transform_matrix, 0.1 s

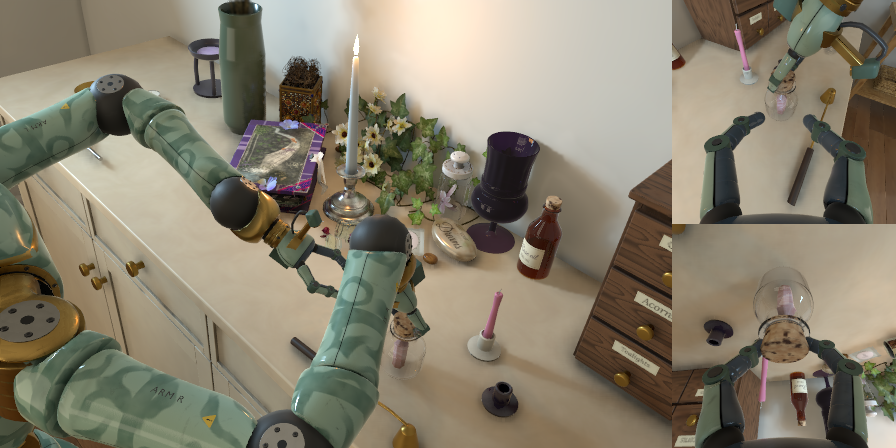R 461 -316 892, 37 -3 -93, 10 100 0, 27, tips 0 -19 95, 0 19 96. L 421 -233 925, 37 -81 -46, -91 -41 0, 30, tips 0 21 96, 0 -20 97. Camera -20 -656 1486, 56 56 -61, 73 -68 5
right matrix: -0.922 0.099 0.374 0.461 0.092 0.995 -0.034 -0.316 -0.375 0.003 -0.927 0.892; gripper: 0.027; thumb: 0.000 -0.019 0.095; index: 0.000 0.019 0.096
left matrix: 0.187 -0.912 0.365 0.421 -0.415 -0.411 -0.812 -0.233 0.890 0.001 -0.455 0.925; gripper: 0.030; thumb: 0.000 0.021 0.096; index: 0.000 -0.020 0.097

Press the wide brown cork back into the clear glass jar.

right matrix: -0.922 0.099 0.374 0.461 0.093 0.995 -0.035 -0.316 -0.375 0.002 -0.927 0.892; gripper: 0.012; thumb: 0.000 0.012 0.077; index: 0.000 -0.021 0.066
left matrix: 0.188 -0.912 0.365 0.422 -0.414 -0.411 -0.812 -0.234 0.890 0.001 -0.455 0.925; index: 0.000 -0.021 0.097
